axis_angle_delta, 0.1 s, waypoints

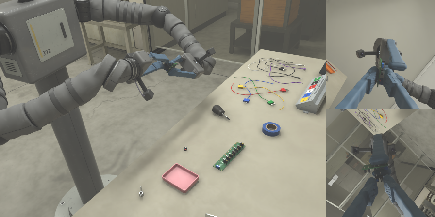R 572 39 1111, 6 96 -28, -64 -18 -75, 11. L 594 55 1081, -10 -94 33, -77 28 57, 9. Camera 1027 -682 1490, -46 70 -55, 87 49 -9

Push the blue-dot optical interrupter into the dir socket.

right position: 0.3 -0.1 -0.1; rotation: 0.47 0.34 0.81 0.8; gripper: 0.7
left position: 0.1 0.0 0.0; rotation: 0.31 0.56 0.77 0.3; gripper: 0.0
